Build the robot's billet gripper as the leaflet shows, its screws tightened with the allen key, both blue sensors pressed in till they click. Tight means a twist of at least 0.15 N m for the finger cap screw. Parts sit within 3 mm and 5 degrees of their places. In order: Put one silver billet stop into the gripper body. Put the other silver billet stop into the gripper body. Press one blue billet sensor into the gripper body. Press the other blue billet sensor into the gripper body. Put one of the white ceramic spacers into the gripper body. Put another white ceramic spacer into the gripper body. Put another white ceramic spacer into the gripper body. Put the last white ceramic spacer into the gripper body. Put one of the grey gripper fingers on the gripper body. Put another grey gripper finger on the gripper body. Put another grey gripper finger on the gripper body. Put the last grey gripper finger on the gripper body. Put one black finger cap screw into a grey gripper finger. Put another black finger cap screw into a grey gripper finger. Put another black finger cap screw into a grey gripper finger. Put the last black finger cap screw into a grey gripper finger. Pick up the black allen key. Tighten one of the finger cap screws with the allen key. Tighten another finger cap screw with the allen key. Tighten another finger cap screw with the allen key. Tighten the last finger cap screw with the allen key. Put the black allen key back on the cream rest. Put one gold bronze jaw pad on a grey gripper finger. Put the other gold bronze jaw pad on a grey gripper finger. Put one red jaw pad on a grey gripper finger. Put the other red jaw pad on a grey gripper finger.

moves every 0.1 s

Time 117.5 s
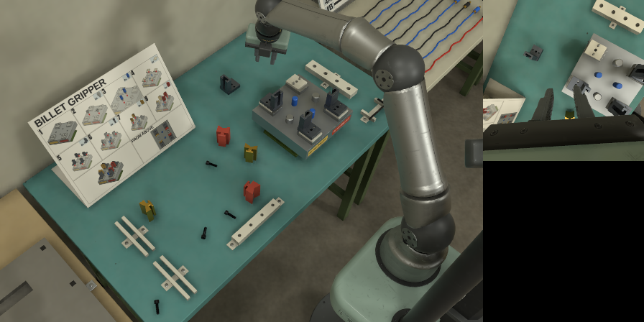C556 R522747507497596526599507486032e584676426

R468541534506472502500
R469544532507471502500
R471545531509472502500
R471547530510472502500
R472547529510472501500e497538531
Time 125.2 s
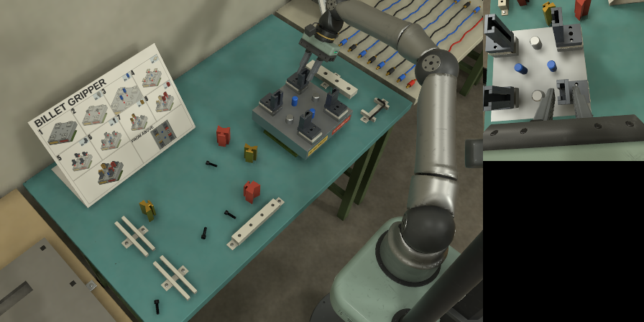C556 R556774518463586464429499571028e626713463

R499471498e499491496
R495469492
R484478476498503498500
R473490458496506496500
R468499449493510492500
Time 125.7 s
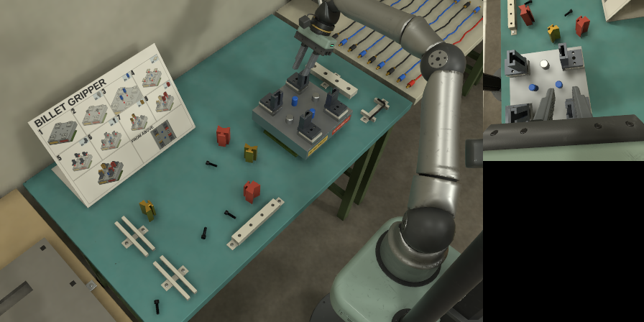C556 R549762508464586464433503574028e625703458

R467503447490513489500
R466506446488516487500
R466507445488517486500e480483489
R467507446489517485500e477486490
R467509447489517485500
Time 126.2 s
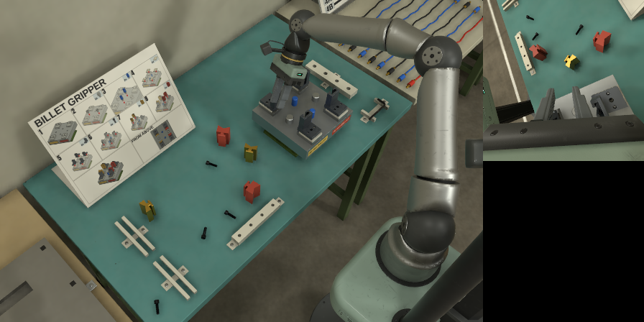C556 R530765478474586455462534586028e615692451

R467509446489517484500
R467509446490518484500
R466510446491518484500
R467510446491517483500
R467511447491516483500
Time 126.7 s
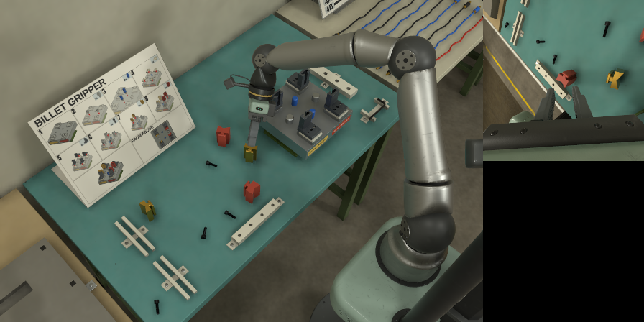C556 R512771447485583446506555583028e597687445

R467511447492516483500
R467512447492517482500e463506492
R467512446493517482500e462508491
R467512447494516482500e460510488
R467512447494516481500
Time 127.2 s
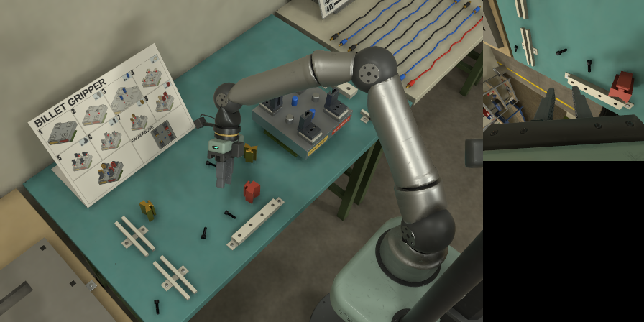C556 R494778418495579438549556567028e576690439

R467513447494516481500
R467513447494515481500
R467513447495515480500
R467514448496515480500
R467515448496515480500
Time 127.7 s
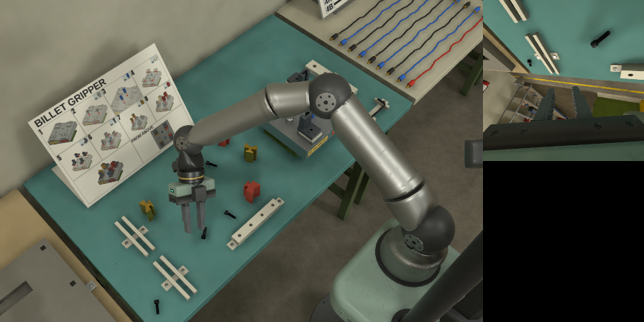C556 R477784391504573431581538545028e552700428

R467516448496514480500
R468517448497513480500
R469518449498512482500
R471519454498509487500
R475519461499506492500
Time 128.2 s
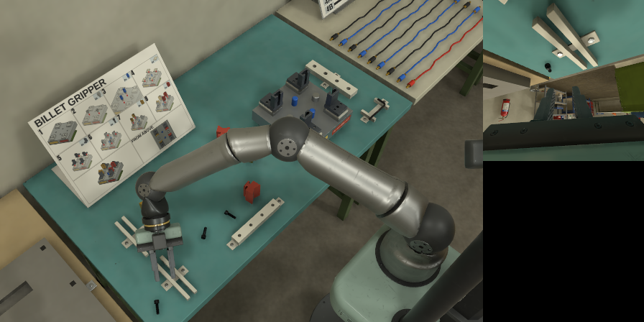C556 R460794362513566426597506522028e532717411

R483517474499503496500
R490513486
R495507496500501500500
R499503498
hold
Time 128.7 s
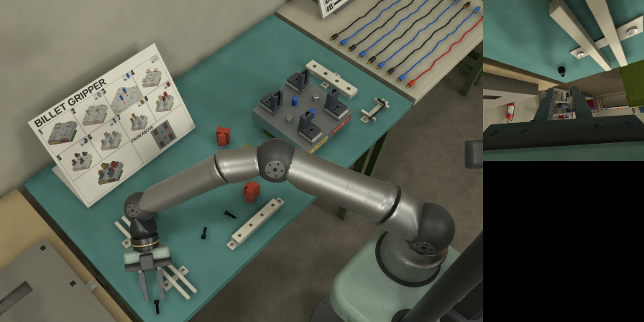C556 R453801352514564424598500518028e527725405

hold
hold
hold
R499505500
R499510500500499500500
R500515500
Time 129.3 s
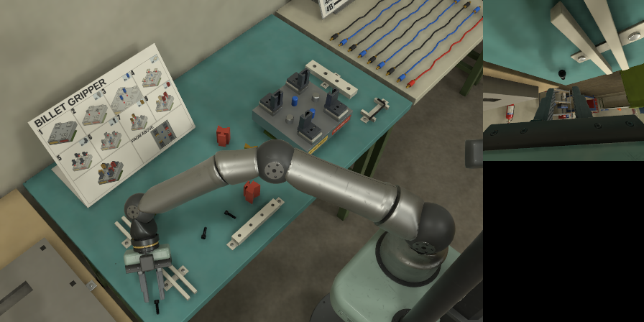C556 R453803352514564424598500518028e526727405

R500517500
R500515500
R500511500
R500506500
R500502500
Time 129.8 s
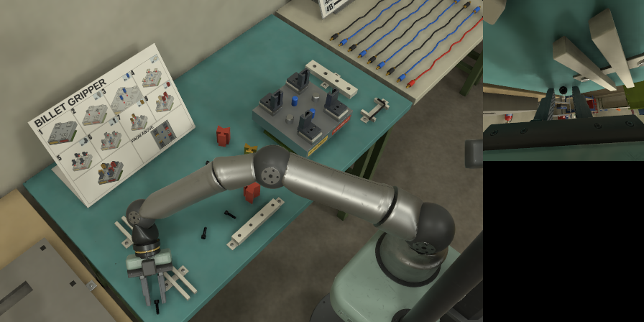C556 R453810352514564424598500519028e525731405

hold
hold
R500500500500500500472
hold
hold
hold
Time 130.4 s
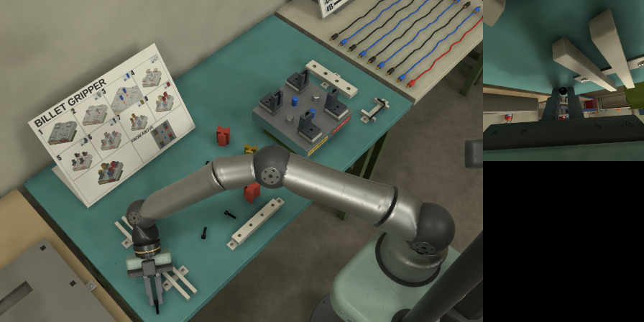C556 R453810352514564425598500519012e525731405

hold
hold
R502491502e504493505
R506483506501500501500e507483509
R516478518503499503500e515468516
R527477528506497504500
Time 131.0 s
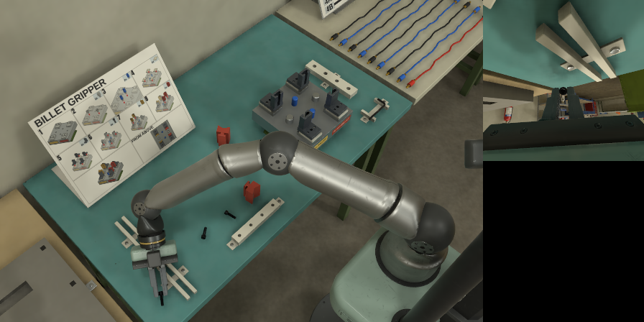C556 R458802357513567427598502519012e529724409

R535477538511494508500
R539479543516491511500
R541481547518490512500
R542482548517489512500
R542482548517488512500
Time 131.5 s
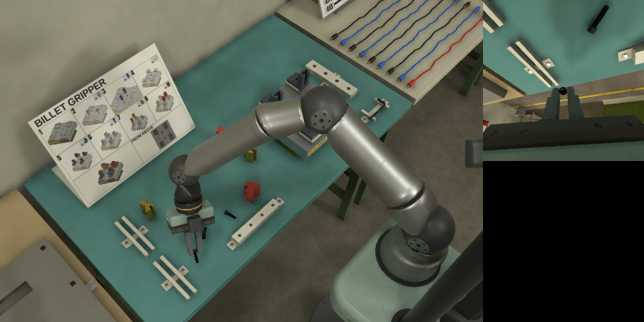C556 R480791382506587451591515538012e549693414

R541483547517488512500
R541484547516487512500
R542484548516487512500
R541484548515488511500e549469491
R541484547515488511500
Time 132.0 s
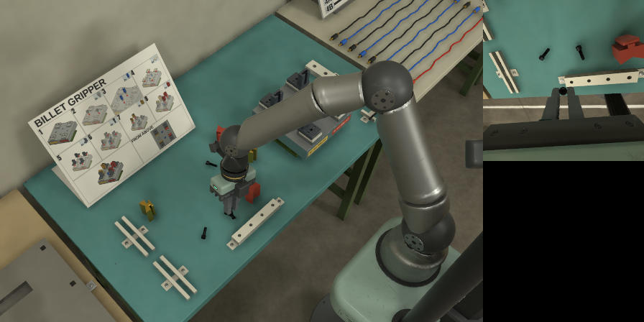C556 R503783408492597479575520563012e576671410

R541485547514487511500
R541485546514488510500
R541485547513488510500
R541485547513488510500
R541486546513488511500
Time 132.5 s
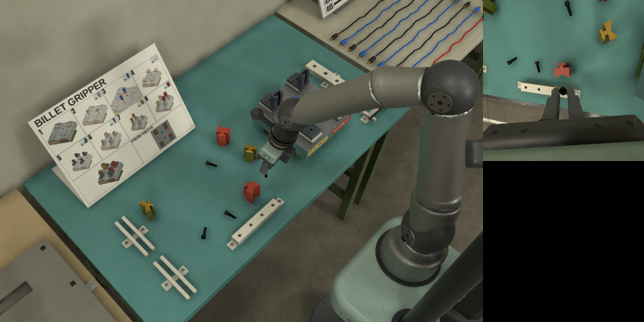C556 R525774434473596500553515583012e599661400

R540487545513487511500
R540488545512488510500
R539489543511489509500
R539491543511488509500
R540492544510489510500
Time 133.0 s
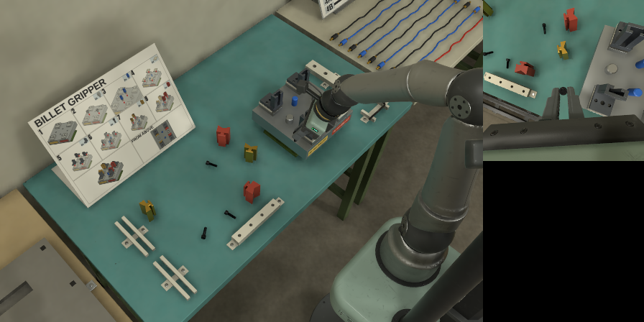C556 R547768459454588511532504595012e610658392

R538498541508492508500
R534505535505495504500
R521511522
R508515508501499500500
R500512501
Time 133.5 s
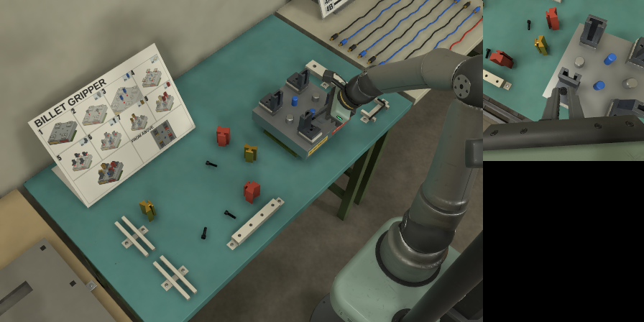C556 R559772471447584513525500597012e615660403

R499506500
Re504501503
hold
hold
hold
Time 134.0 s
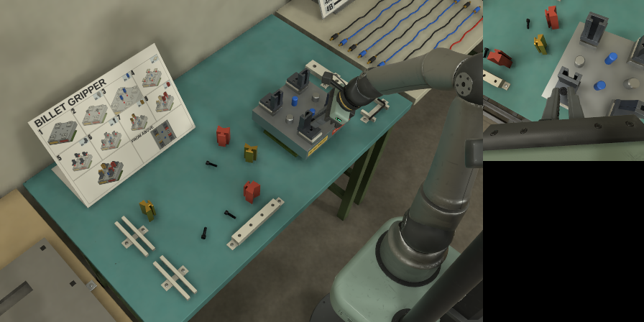C556 R559773471448584514525500597012e617661405

R500503500500500501500
R500506500
R499507500
R499506500
R500504500
